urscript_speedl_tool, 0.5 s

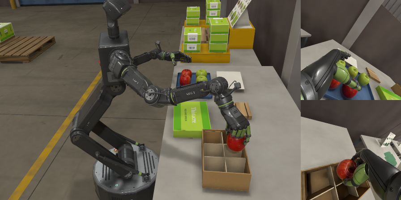R 305 691 870, -1 100 2, 61 2 -80, 44, tips 16 6 124, 15 84 125, 7 45 63, -10 43 56, -22 42 51. L 173 698 1702, 41 22 -88, -91 18 -38, 96, tips 15 12 123, 21 -106 124, 4 -106 125, -13 -107 122, -28 -104 102. Base. Camera 1693, -3 50 87, 100 5 0

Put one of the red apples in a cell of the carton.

speedl(in_tool([-0.004, 0.003, 0.065, -0.01, 0.01, 0.02]), a=5) # right
rq_move(178) # right
set_thumb([0.000, 0.000, 0.000]) # right
set_index([0.000, 0.000, 0.000]) # right
set_middle([0.000, 0.000, 0.000]) # right
set_ring([0.000, 0.000, 0.000]) # right
set_little([0.000, 0.000, 0.000]) # right
speedl(in_tool([0.000, 0.000, 0.000, 0.00, 0.00, 0.00]), a=5) # left
rq_move(0) # left
set_thumb([0.000, 0.000, 0.000]) # left
set_index([0.000, 0.000, 0.000]) # left
set_middle([0.000, 0.000, 0.000]) # left
set_ring([0.000, 0.000, 0.000]) # left
set_little([0.000, 0.000, 0.000]) # left
set_base([0.000, 0.000, 0.000])
